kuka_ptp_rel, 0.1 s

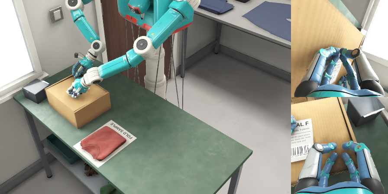R joints 62 26 -104 92 13 -76 -103, 488 -140 132, 72 -15 -68, -61 -60 -52, 21, tips 0 -18 123, 18 0 123, 0 17 122, -16 0 122. L joints 56 6 -65 34 -83 27 -5, 591 -29 134, 37 -63 -68, 85 -6 52, 5, tips 0 9 123, 9 0 123, 0 -9 123, -9 0 123. Torso joints 657. Base. Camera 1192 1290 1257, -50 -58 -64, -74 67 -3

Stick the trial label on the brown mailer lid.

R: GRIP(22.9)
R: SET_middle({middle_x 0.0, middle_y 0.4, middle_z 1.0})
R: SET_ring({ring_x -1.3, ring_y 0.0, ring_z 0.8})
L: GRIP(8.0)
